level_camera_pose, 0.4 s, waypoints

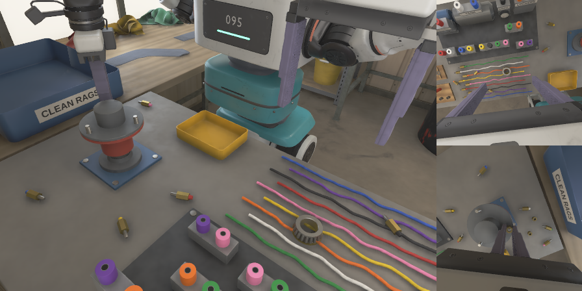R -249 339 587, 0 100 0, -29 0 96, 16. L 157 207 337, 0 100 0, -77 0 63, 128. Base. Camera 1326, 1 62 79, 100 -2 0
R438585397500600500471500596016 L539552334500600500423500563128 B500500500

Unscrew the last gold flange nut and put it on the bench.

R438585397500600500409500541000
